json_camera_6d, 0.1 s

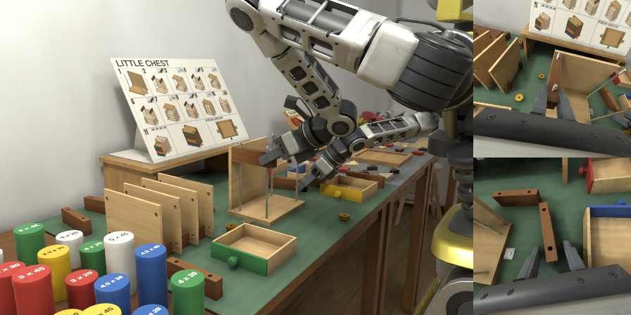R 199 83 1204, -64 65 41, 36 -22 91, 44. L 72 3 930, -68 40 62, 60 -18 78, 17. Base. Camera 383, 0 -97 -23
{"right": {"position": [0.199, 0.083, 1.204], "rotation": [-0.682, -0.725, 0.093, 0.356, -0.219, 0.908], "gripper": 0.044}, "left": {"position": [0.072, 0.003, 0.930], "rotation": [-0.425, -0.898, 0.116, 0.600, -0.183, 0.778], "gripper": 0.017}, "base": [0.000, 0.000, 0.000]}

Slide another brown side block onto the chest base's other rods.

{"right": {"position": [0.199, 0.083, 1.204], "rotation": [-0.681, -0.726, 0.094, 0.359, -0.219, 0.907], "gripper": 0.004}, "left": {"position": [0.072, 0.042, 0.939], "rotation": [-0.426, -0.897, 0.116, 0.601, -0.184, 0.778], "gripper": 0.000}, "base": [0.000, 0.000, 0.000]}
